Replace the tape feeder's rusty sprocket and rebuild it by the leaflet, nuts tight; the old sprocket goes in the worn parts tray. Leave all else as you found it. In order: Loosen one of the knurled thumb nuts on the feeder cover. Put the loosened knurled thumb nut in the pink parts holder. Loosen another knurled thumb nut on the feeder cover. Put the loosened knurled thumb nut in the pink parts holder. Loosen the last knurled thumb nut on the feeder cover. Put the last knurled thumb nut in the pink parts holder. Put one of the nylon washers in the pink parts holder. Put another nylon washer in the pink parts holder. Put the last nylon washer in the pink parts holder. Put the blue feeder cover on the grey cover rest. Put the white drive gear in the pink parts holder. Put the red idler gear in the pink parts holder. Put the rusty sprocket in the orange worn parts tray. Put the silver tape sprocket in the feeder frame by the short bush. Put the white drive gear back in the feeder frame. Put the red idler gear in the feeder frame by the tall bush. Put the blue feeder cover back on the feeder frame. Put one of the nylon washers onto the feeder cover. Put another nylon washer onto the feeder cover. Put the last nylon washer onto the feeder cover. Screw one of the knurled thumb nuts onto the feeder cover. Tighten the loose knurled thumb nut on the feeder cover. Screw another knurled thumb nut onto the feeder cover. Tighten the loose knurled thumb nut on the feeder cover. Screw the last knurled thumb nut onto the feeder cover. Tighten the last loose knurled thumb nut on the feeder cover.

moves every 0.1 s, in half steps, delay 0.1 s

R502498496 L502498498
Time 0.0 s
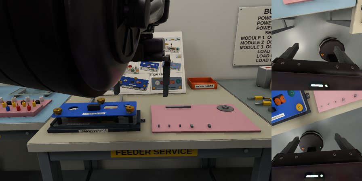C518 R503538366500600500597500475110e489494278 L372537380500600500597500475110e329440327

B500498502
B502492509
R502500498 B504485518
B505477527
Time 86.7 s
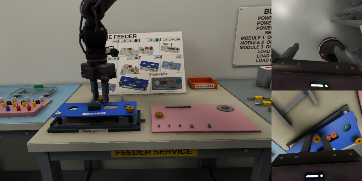C518 R469559412500600500581500442032e527441419 L393537317500600500566500575110e421440254

R504500500502608501500
R504500500502608501500
R504498500500608500500
R503498499499608502500
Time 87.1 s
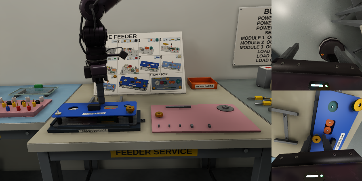C518 R469559412500600500514500401032e531448420 L393537317500600500566500575110e421440254

R503500499499610502500e508524495
R504500500500608500500
R503498499500608500500
R503498499500608500500
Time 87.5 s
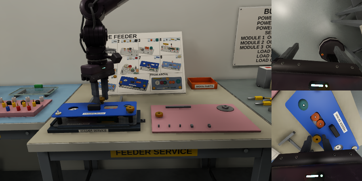C518 R469559412500600500436500423032e534453420 L393537317500600500566500575110e421440254

R503498499500608500500
R504500500500608500500
R503500499500608500500
R503498499500610500500
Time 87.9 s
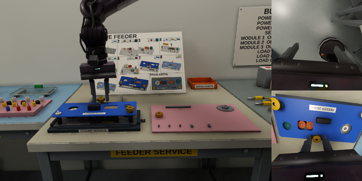C518 R469559412500600500400500495032e537459418 L393537317500600500566500575110e421440254

R503498499500608500500
R504500500500608500500
R504500498500608500500
R503498499500608500500e501516491
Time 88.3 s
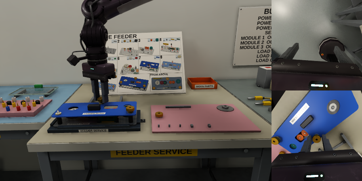C518 R469559412500600500428500570032e539465416 L393537317500600500566500575110e421440254

R503498499500608500500
R503498499500610500500
R503500499500610500500
R503498499500608500500
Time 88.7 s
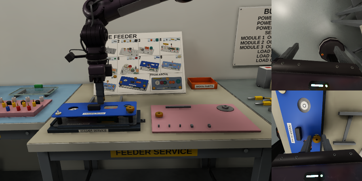C518 R469559412500600500503500600032e541469414 L393537317500600500566500575110e421440254

R503498499500608500500
R504500500500608500500
R504500500502594501500
R503498499502554501500
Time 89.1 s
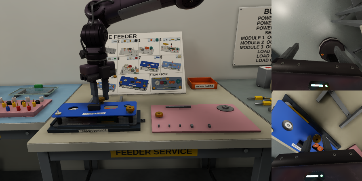C518 R469559412500600500576500566032e542474411 L393537317500600500566500575110e421440254

hold
hold
R503498499500500500468
hold
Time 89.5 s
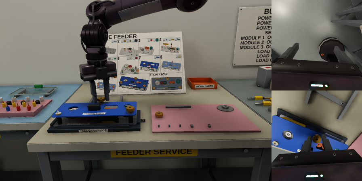C518 R469559412500600501589500546032e542476410 L393537317500600500566500575110e421440254

hold
hold
R504498500499498502500
R504498500499468502500
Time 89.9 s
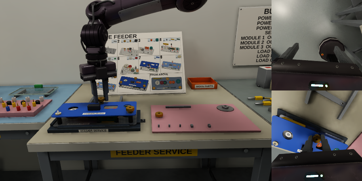C518 R469559412500600500589500546025e542476410 L393537317500600500566500575110e421440254

R504498500500426500500
R504498500500402500500e486474515
R503498499500396500500
R503498499500396500500
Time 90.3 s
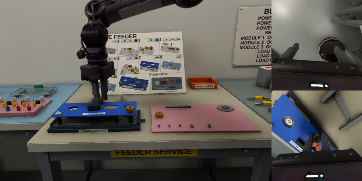C518 R469559412500600500551500586025e542473412 L393537317500600500566500575110e421440254

R503498499500396500500
R503498499500396500500
R503498499500396500500
R503498499500396500500
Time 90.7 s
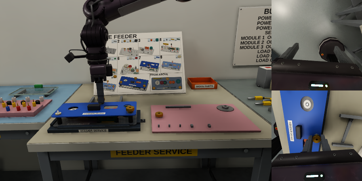C518 R469559412500600500474500597025e541468415 L393537317500600500566500575110e421440254

R503498499500396500500
R503498499500396500500
R503498499500396500500
R503498499500396500500e481472507
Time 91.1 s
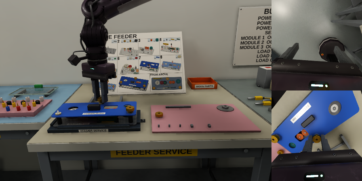C518 R469559412500600500413500550025e539464417 L393537317500600500566500575110e421440254

R503498499500396500500
R503498499502396501500
R503498499502396501500
R504498500500396500500
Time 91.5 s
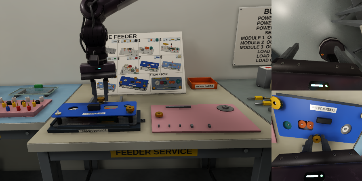C518 R469559412500600500404500473025e537458419 L393537317500600500566500575110e421440254

R504498500500396500500
R504498500500396500500
R503498499500394500500
R504498500500396500500
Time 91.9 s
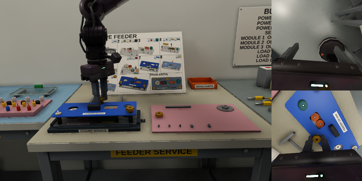C518 R469559412500600500452500412025e534453420 L393537317500600500566500575110e421440254

R504498500500396500500e476468497
R503498499500396500500
R503498499500396500500
R503498499500396500500
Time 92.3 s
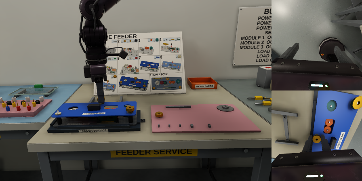C518 R469559412500600500529500404025e530447420 L393537317500600500566500575110e421440254

R504498500500398500500
R504494500500428500500
R503490502500470500500
R503492499
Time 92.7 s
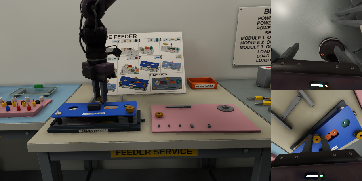C518 R469558412500600500579500439025e527441419 L393537317500600500566500575110e421440254

hold
R503498499499500502500
hold
hold
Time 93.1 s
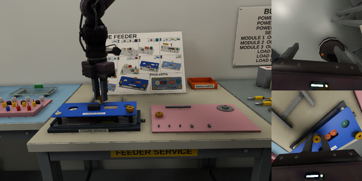C518 R469558412500600500580500439025e527440419 L393537317500600500566500575110e421440254

R511484497500514500500
R520466494500532500500
R541466488500556500500
R566478477500580500500
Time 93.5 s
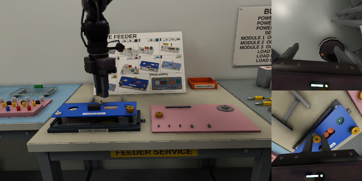C518 R471554412500600500572500431025e530439422 L393538317500600500566500575110e421440254

R578490473500592500500
R580494474500594500500
R579498471500596500500
R577500470500596500500e561518512
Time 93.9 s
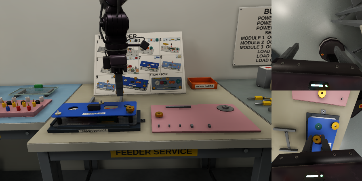C518 R488551406499600500506500400025e545441428 L394537317500600500566500575110e421440254

R576500472498596499500e560514509
R576502472498594499500e560514506
R578510473500594500500e560518502
R575518474500596500500e556522497
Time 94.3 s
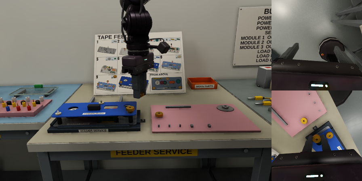C518 R505552399500600500438500421025e560445430 L393538317500600500566500575110e421440254

R564536476500596500500e546528493
R549554481500594500500e531536488
R531564488500580500500e515536488
R517566496500558500500
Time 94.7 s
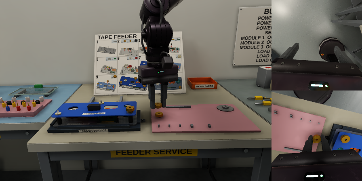C518 R517561395500600500402500481025e571451429 L394537317500600500566500575110e421440254

R507552497500534500500
R504532498
R501514498
R503504499
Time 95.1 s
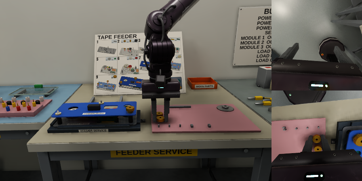C518 R518571394500600500400500503025e570457426 L393537317500600500566500575110e421440254

hold
hold
R503500499500500500511
hold
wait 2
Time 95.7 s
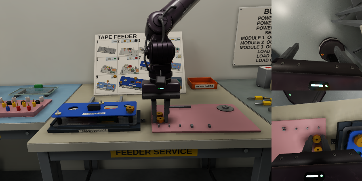C518 R518572394500600500400500502025e570457426 L393537317500600500566500575110e421440254

hold
hold
R500492500500504500500
R500472500500516500500
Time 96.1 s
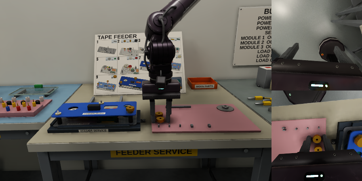C518 R518572394500600500400500502036e570457426 L393537317500600500566500575110e421440254

R500454500500536500500
R498448499500568500500
R497448498500594500500e512492503
R488450497500604500500e501494503
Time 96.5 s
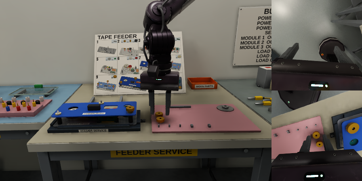C518 R518563394500600500405500531036e574455427 L393537317500600500566500575110e421440254

R478454498500606500500e490500501
R468464494500606500500e479508499
R459474494500606500500
R452484494500606500500
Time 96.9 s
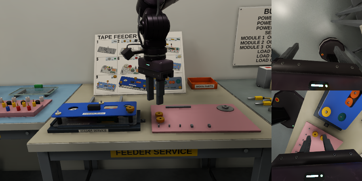C518 R513554394500600500456500590036e573455427 L393537317500600500566500575110e421440254

R450494493500606500500
R450502493500606500500
R452508494500602500500e456524487
R462522493500592500500
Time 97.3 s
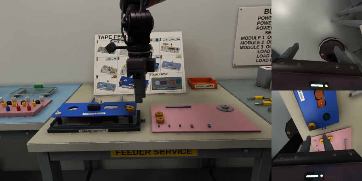C518 R501552393500600500534500594036e564461425 L393537317500600500566500575110e421440254

R473532495500572500500
R488534497499538502500
R500528500
R503514502
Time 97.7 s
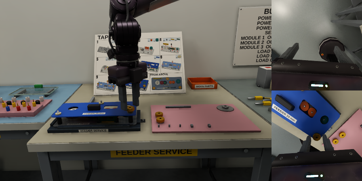C518 R495558391500600500577500564036e559466421 L393537317500600500566500575110e421440254

R504502500502500501500
R503498499
R503500499500500500500
hold
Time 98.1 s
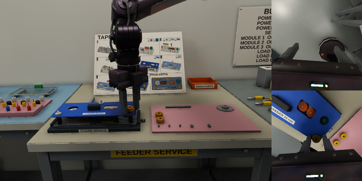C518 R495560392500600500577500564036e559467421 L393537317500600500566500575110e421440254

R503498499500500500464
hold
hold
hold
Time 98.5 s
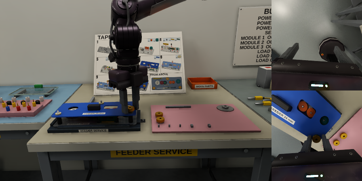C518 R495560392500600500577500564031e559467421 L393537317500600500566500575110e421440254

hold
hold
R502500501500486500500
R502500501500444500500
R503500499500406500500e485480509
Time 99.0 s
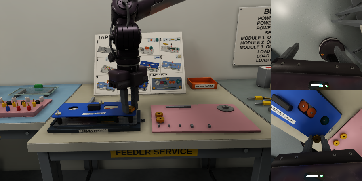C518 R495560392500600500574500567024e559467421 L393537317500600500566500575110e421440254

R503500499500392500500
R503500499500390500500
R503500499500390500500
R503500499500390500500e480476509
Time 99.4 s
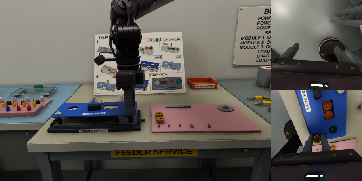C518 R495560392500600500507500600024e556463423 L393537317500600500566500575110e421440254

R503500499500390500500
R503500499500390500500
R503500499500390500500
R503500499500390500500e478476505
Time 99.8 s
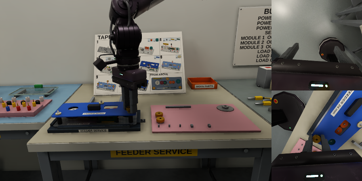C518 R495560392500600500431500572024e553458425 L393537317500600500566500575110e421440254

R503500499500392500500
R503500499500392500500
R503500499500390500500e475472503
R503500499500390500500
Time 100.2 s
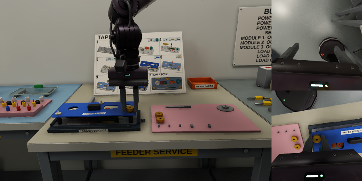C518 R495560392500600500400500498024e549453426 L393537317500600500566500575110e421440254

R503500499500390500500
R503500499500390500500
R503500499500390500500e471470498
R503500499500390500500
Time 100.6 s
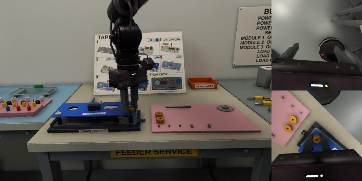C518 R495560392500600500434500425024e544447426 L393537317500600500566500575110e421440254

R503500499502390501500e479480496
R503500499502390501500e488490497
R503500499500390500500e494496499
R503500499500390500500e500502500
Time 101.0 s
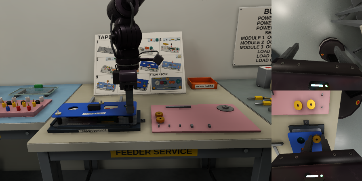C518 R495560392500600500512500401024e540442426 L393537317500600500566500575110e421440254

R503500499500390500500e497502498
R503500499500392500500e500502500
R503500499500392500500
R503500499500404500500
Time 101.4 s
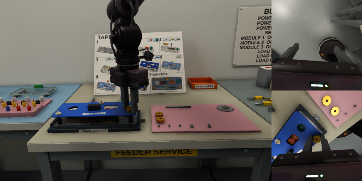C518 R495560392500600500581500442024e540442426 L393537317500600500566500575110e421440254

R503500499500444500500
hold
hold
R503500499500500500510
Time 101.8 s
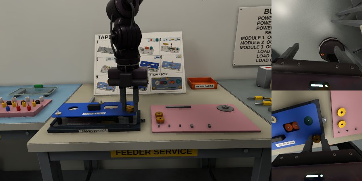C518 R495560392500600500599500483024e538439425 L393537317500600500566500575110e421440254

R503500499500500500508
hold
hold
hold
hold
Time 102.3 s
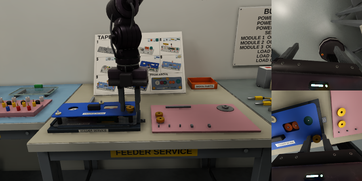C518 R495560391500600500599500484034e537439425 L393537317500600500566500575110e421440254

R502498501502502501500
R502498501502534501500
R503500499500578500500
R504500500499602502500
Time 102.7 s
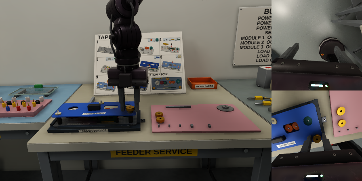C518 R495560391500600500598500480032e538440426 L393537317500600500566500575110e421440254

R504498500499608502500
R503498502500610500500
R502500501500610500500
R501500498500608500500
